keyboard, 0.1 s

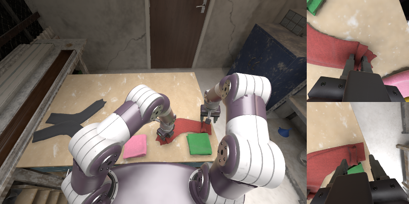R 325 681 398, 22 98 -1, 96 -22 -20, 60. L 67 756 324, 0 100 0, -73 0 -69, 22. Base. Head 0 52. Camera 1593, 0 79 62, 100 0 0

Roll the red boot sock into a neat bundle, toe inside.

L> d2 w2 x10
